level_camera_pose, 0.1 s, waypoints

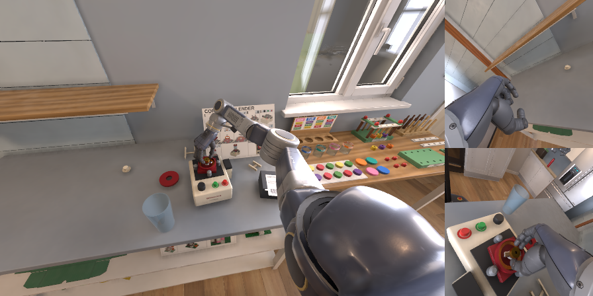R -73 504 535, -1 100 0, -77 -1 -64, 30, tips 14 24 124, 23 69 125, 7 69 125, -10 40 66, -21 39 59. L -510 322 118, -21 94 26, 57 34 -75, 15, tips 17 -25 106, 17 -68 108, 6 -44 74, -10 -40 66, -21 -39 59. Base. Head -33 39. Camera 655, 0 64 77, 100 0 0
R482626384499600500423499436030t500500500i500500500m500500500r500500500l500500500 L373580280479594526557534425015t500500500i500500500m500500500r500500500l500500500 B500500500 E500500

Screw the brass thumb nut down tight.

R482626384500600500426500433029t499500500i501500500m500499500 L373580279479594527557534425015r500499499l500500499
